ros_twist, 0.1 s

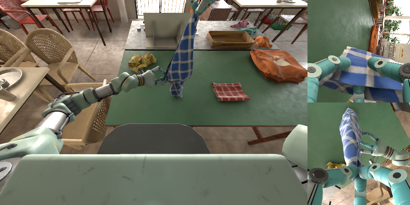R 509 -141 1270, 5 17 -98, -33 93 15, 0, tips 0 -9 143, 6 5 141, -5 6 141. L 550 -62 945, 47 -83 -31, 57 2 82, 30, tips 0 24 146, 19 -11 146, -19 -11 146. Base. Head 0 58. Camera 95 0 1389, 53 0 -85, 0 -100 0

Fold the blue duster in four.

right_twist: {linear: {x: 0.000, y: 0.000, z: 0.000}, angular: {x: 0.00, y: 0.00, z: 0.00}}
right_gripper: {position: 0.022}
right_thumb: {thumb_x: 0.000, thumb_y: 0.000, thumb_z: 0.000}
right_index: {index_x: 0.000, index_y: 0.000, index_z: 0.000}
right_middle: {middle_x: 0.000, middle_y: 0.000, middle_z: 0.000}
left_twist: {linear: {x: 0.000, y: 0.000, z: 0.000}, angular: {x: 0.00, y: 0.00, z: 0.00}}
left_gripper: {position: 0.034}
left_thumb: {thumb_x: 0.000, thumb_y: 0.000, thumb_z: 0.000}
left_index: {index_x: 0.000, index_y: 0.000, index_z: 0.000}
left_middle: {middle_x: 0.000, middle_y: 0.000, middle_z: 0.000}
cmd_vel: {linear: {x: 0.000, y: 0.000}, angular: {z: 0.00}}
head: {pan: 0.00, tilt: 0.00}
